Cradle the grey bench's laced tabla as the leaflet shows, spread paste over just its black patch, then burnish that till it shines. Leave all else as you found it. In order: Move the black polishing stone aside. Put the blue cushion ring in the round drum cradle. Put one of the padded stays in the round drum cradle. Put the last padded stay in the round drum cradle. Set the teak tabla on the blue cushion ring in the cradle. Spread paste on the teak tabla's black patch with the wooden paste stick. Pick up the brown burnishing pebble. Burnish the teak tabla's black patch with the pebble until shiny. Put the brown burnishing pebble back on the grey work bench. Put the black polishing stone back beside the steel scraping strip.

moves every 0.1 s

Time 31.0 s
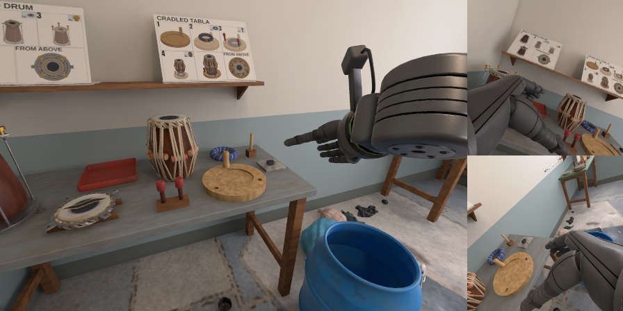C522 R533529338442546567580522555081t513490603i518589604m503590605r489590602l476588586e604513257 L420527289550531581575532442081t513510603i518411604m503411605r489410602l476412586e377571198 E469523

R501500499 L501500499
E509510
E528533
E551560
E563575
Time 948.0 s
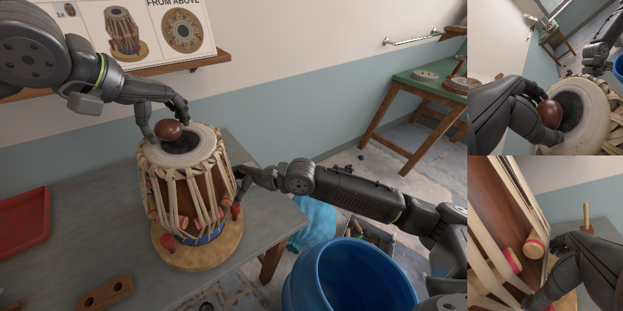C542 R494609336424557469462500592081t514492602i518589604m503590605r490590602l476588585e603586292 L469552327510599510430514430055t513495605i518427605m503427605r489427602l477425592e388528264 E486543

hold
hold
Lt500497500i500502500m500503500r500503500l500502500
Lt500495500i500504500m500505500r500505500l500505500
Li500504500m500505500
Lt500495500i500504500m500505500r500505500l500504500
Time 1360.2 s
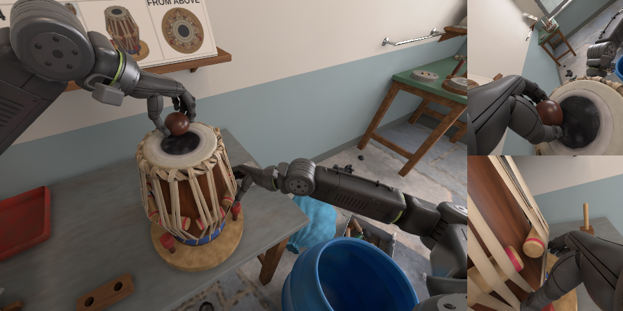C542 R494609336424557469462499593081t513489603i518590604m503590605r490590602l476588585e603586293 L472553333510599509430513430042t513489604i518436605m504433604r489438602l477438592e398553281 E486543

L472503471
L461503462
L477503477
L503502503
L529503528
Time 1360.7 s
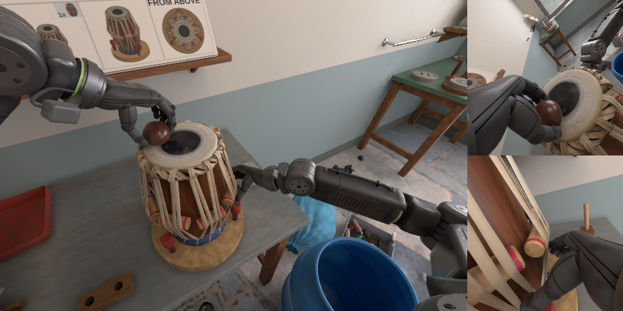C542 R494609336424557469462499593081t513489603i518590604m503590605r490590602l476588585e603586293 L465553326510599510430514430042t513489604i518436605m504433604r489438602l477438592e391555274 E486543

L539503538
L522503520
L498503496
L486503485
L488503488
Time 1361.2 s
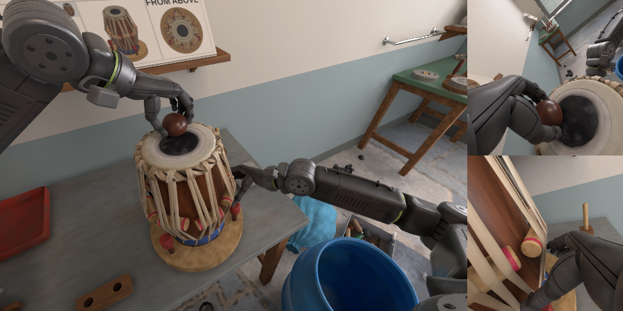C542 R494609336424557469462499592081t513489603i518589604m503590605r490590602l476588585e602586292 L470553331510599510430514430042t513488604i518436605m504433604r489438602l477438592e395554279 E486543

L494503494
hold
hold
L499501498e499497499
L499500498t501474495i499513498m501509499r501504499e496495497
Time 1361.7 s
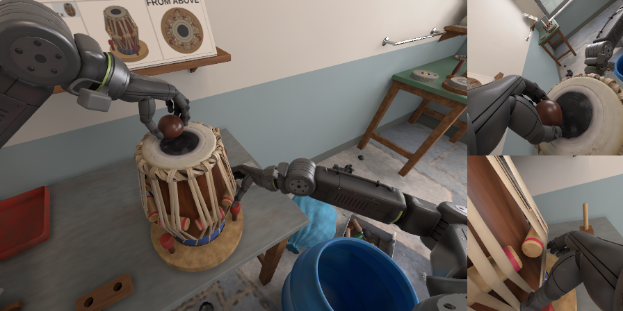C542 R494609336424557469462499592081t513489603i518589604m503590605r490590602l476588585e603586293 L469553330510599510430514430042t513488604i518436605m504433604r489438602l477438592e395554278 E486543

Lt500491499i499504499m500503499r500501500
Lt500501500i500499500m500499500r500499500l500499500
Lt500501500i500499500r500499500l500498500
Lt500502500i500499500m500499500r500498500l500497500
L499500499t500502500i500498500m500498500r500498500l500497500
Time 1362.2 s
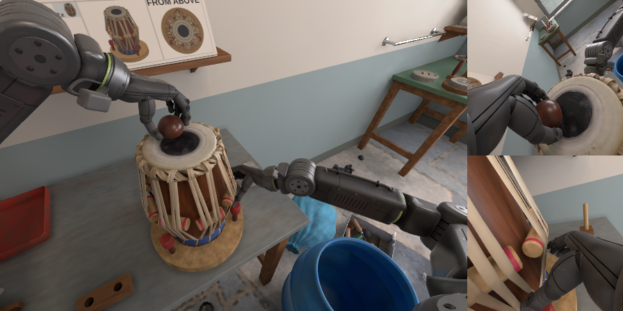C542 R494609336424557469462499592081t513489603i518589604m503590605r490590602l476588585e603586292 L469553330510599509430514430047t513491604i518433605m504430605r489435602l477436592e394553277 E486543

Lt500506499i500495500m500494500r500493500l500493500
Lt500506500i500492500m500492500r500491500l500490500
Lt500503500i500495500m500495500
Lm500499501
Lm500503501l500499500
Lt500499500
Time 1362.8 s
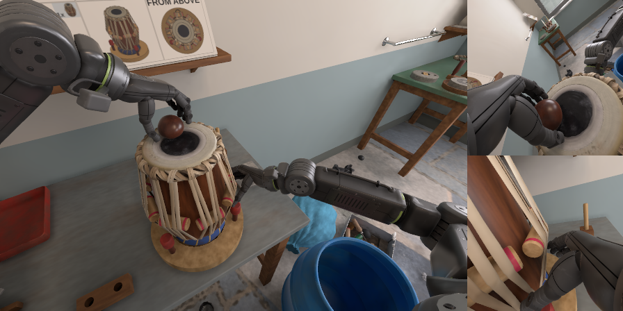C542 R494609336424557469462499592081t513489603i518589604m503590605r490590602l476588585e603586292 L469553330510599509430514430057t513495604i518426605m503425605r489426602l477425592e394553277 E486543

hold
hold
L500499499
L500498500501500500500e498495498
Le498495498
hold
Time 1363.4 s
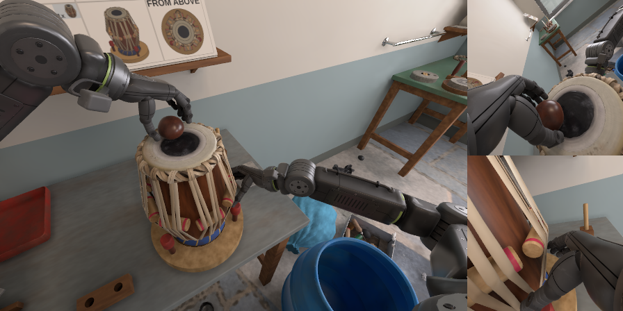C542 R494609336424557469462499592081t513489603i518589604m503590605r490590602l476588585e603586292 L469553331510599510430514430056t513495604i518426605m503427606r489426602l477425592e394552277 E486543

hold
hold
L500499499
Lt500494501i500505500m500505500r500505500l500504500
hold
Lt500494500i500505500m500505500r500505500l500504500
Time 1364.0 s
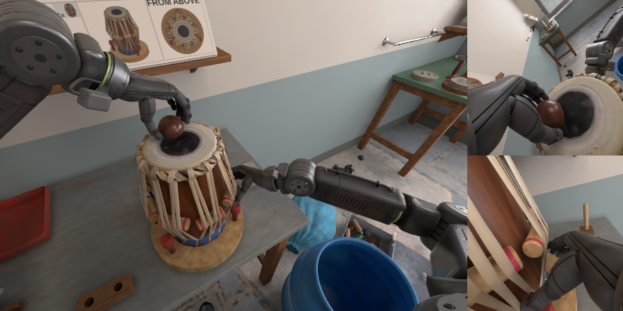C542 R494609336424557469462499592081t513489603i518589604m503590605r490590602l476588585e603586292 L469553331510599510430514430048t513491605i518431605m504431606r489430602l477429592e394551277 E486543

Lt500501500i500505500m500505500r500505500l500503500
Li500505500m500501500r500505500l500504500
Li500505500r500505500l500504500
Li499500500m500501500r500505500l500504500
Lt501487499i499506499m500505499l500504500
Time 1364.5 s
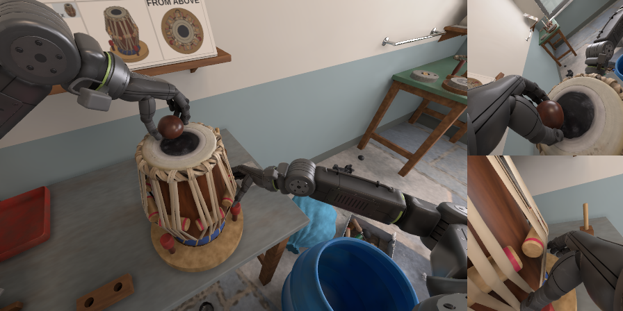C542 R494609336424557469462499592081t513489603i518589604m503590605r490590602l476588585e603586292 L469553331510599510430514430047t513493605i518434605m503432606r489436602l477434592e394551277 E486543

Lt502474496i499512498m500508498
Lt502466491i500517496m500510497
Li500517496r501504499
Lt501467491i500520496m500513497r501505499l500503500
Lt501468491
hold
Lm501513497
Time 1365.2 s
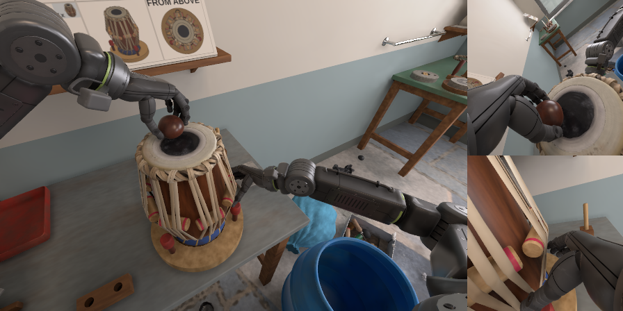C542 R494609336424557469462499592081t513489603i518589604m503590605r490590602l476588585e603586292 L469553331510599510430514430042t514489605i518436606m503433605r489439602l477440592e394551277 E486543

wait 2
L500501499
L500502499
hold
L490502490
L475502474
L476502475
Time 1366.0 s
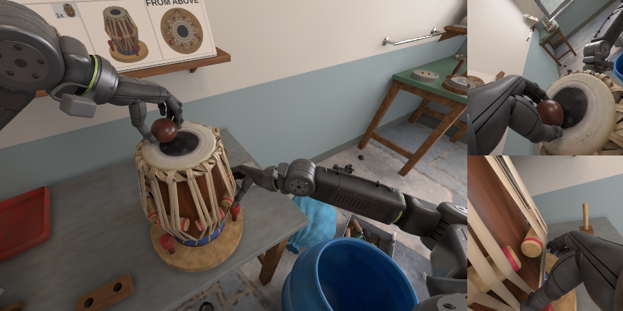C542 R494609336424557469462499592081t513489603i518589604m503590605r490590602l476588585e602586292 L465553326510599511430515430042t514489605i519436606m503433605r489439602l477440592e391552274 E486543

L495502494
L521502521
L541502540
L533503531
L505503503
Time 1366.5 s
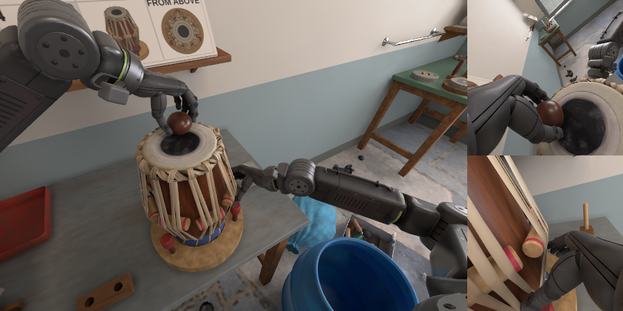C542 R494609336424557469462500593081t513489603i518590604m503590605r490590602l476588585e602586292 L473553335510599509430513430042t513490605i519437606m504434605r490439602l477440592e397551280 E486543

L475502474
L457502457
hold
L496502497
L527502526
